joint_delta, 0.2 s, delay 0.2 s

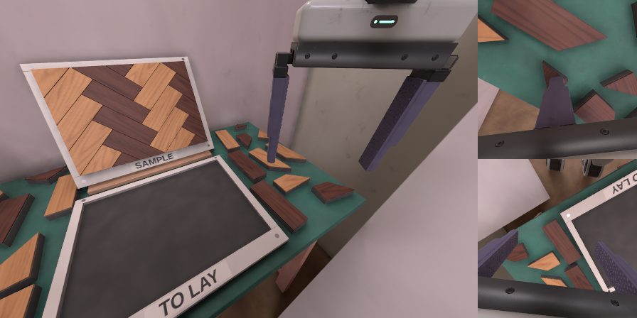R joints 140 24 -101 93 -44 98 -112, 364 -80 232, 0 0 -100, 0 100 0, 128. L joints 73 118 -67 98 -81 96 -30, 209 635 35, 0 0 -100, -21 -98 0, 0. Torso joints 372. Base. Camera 156 13 373, 79 11 -60, 14 -99 0

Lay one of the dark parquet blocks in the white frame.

L499502506503501504502553 B500500500
